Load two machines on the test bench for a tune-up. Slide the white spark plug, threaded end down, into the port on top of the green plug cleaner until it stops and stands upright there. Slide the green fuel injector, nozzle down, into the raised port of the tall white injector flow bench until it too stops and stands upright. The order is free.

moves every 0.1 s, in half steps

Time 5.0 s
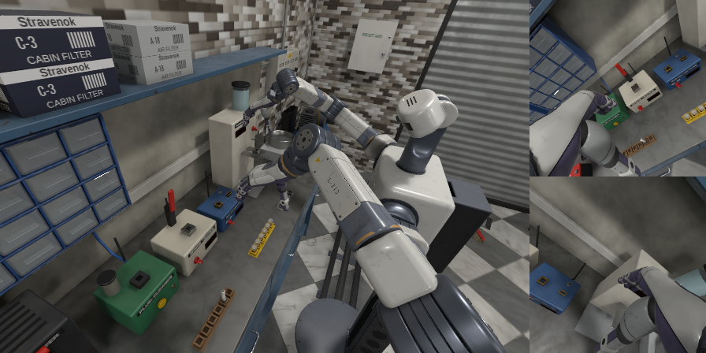C536 R498605484500600500408500540096t515488623i521606624m504606625r487607622l472604602e582591518 L507604368500600500592500460096t515512623i521394624m504394625r487393622l472396602e555574280

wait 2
Li501500500r500511501l500502501
Li502500500m501500500r500542494l502524507
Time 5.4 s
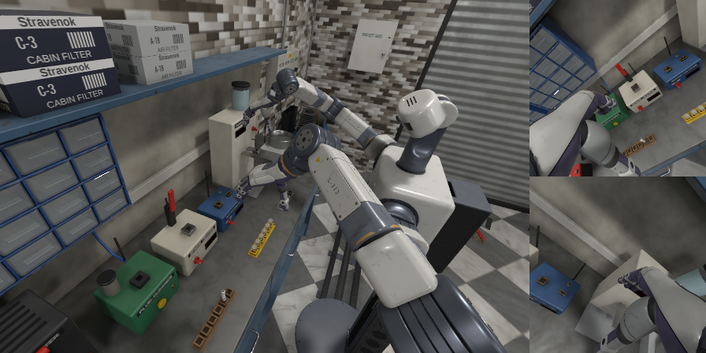C536 R498605484500600500408500540096t515488623i521606624m504606625r487607622l472604602e582591518 L507604368500600500592500460096t515512623i521394624m504394625r487396622l472396603e555574280

Li502500500m502500500r502563467l506554496
Lr503551448l507561468
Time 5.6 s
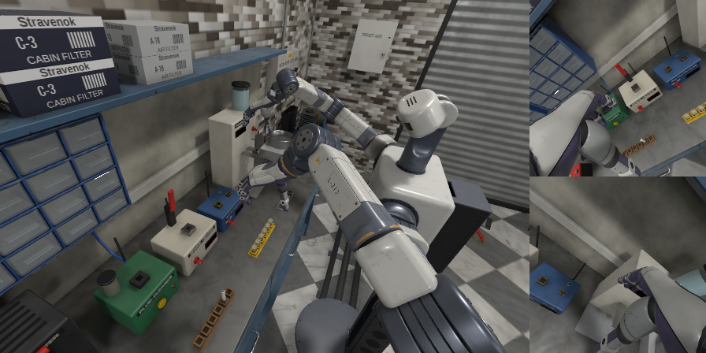C536 R498605484500600500408500540096t515488623i521606624m504606625r487607622l472604602e582591518 L507605368500600500592500460096t515512623i523395624m505394625r488437613l474423609e555574280

Ll505539455
Ll501511465
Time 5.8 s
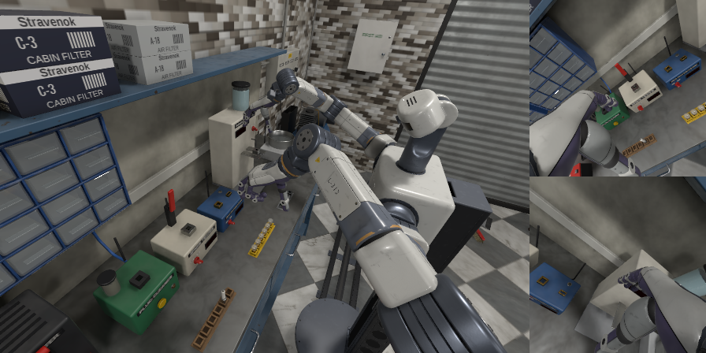C536 R498605484500600500408500540096t515488623i521606624m504606625r487607622l472604602e582591518 L507604368500600500592500460096t515512623i523394624m506394625r490460575l479462577e555574280

Ll500500486
Lt500499500i501501500m500501500r500499495l500499494
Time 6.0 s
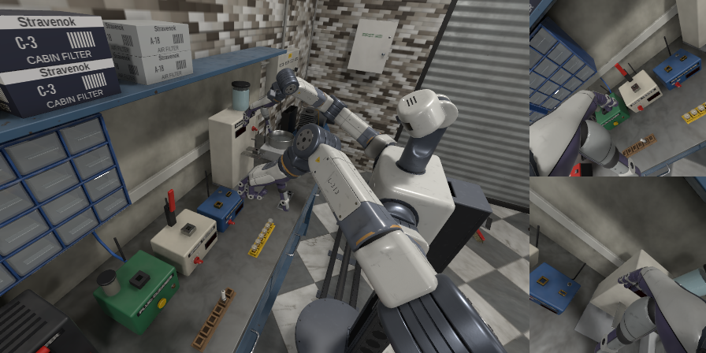C536 R498605484500600500408500540096t515488623i521606624m504606625r487607622l472604602e582591518 L507604368500600500592500460096t515512623i523394624m506394625r490461571l478462564e555574280

L495512498t500488501i500515501m500512500
L487530494i500515501
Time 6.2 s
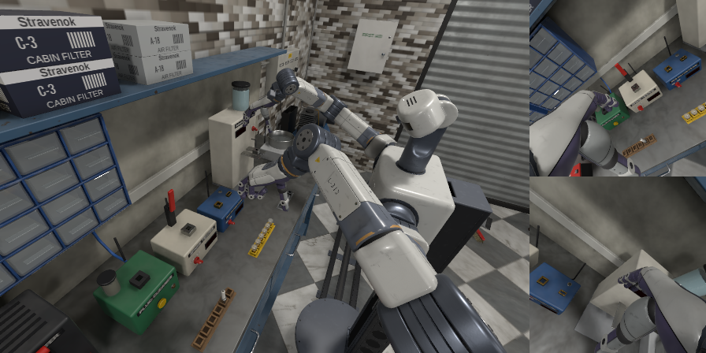C536 R498605484500600500408500540096t515488623i521606624m504606625r487607622l472604602e582591518 L507605368500600500592500460096t515511623i524396625m506395625r490460568l478462561e555574280

L476554488t500486501i500513500m500512500
L464572484501500502500t500488500i500511500m500512500
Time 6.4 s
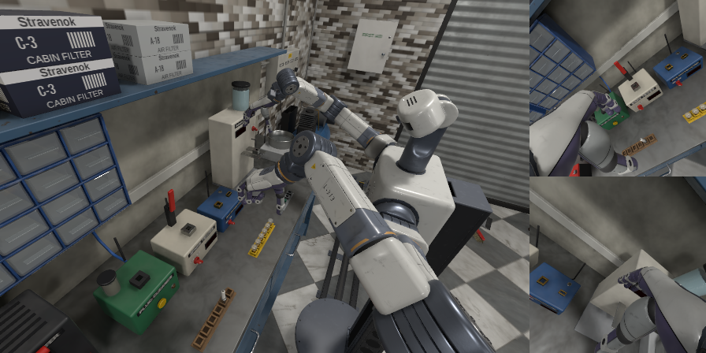C536 R498605484500600500408500540096t515488623i521606624m504606625r487607622l472604602e582591518 L505609367500600500592500460077t515500624i523410625m506406625r490460566l478461560e554577279

L458590480t500487500i500512500m500512500
L453602478501500502500t500488500i500512500m500512500
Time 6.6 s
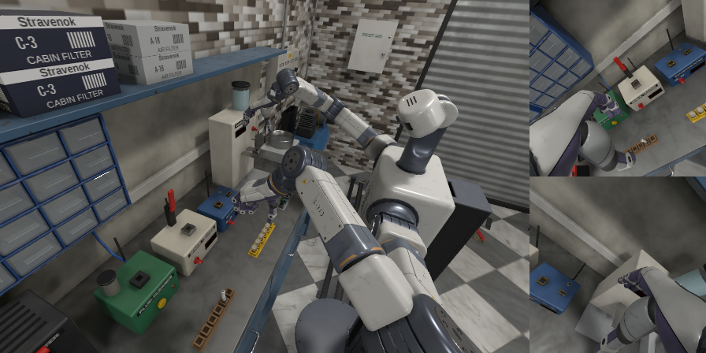C536 R498605484500600500408500540096t515488623i521606624m504606625r487607622l472604602e582591518 L501617365499600500592501460061t515492624i523417625m506414625r490460566l478461560e552583277

L452608476t500488500i500512500m500512500
L450610477501500502500t500490500i500512500m500512500
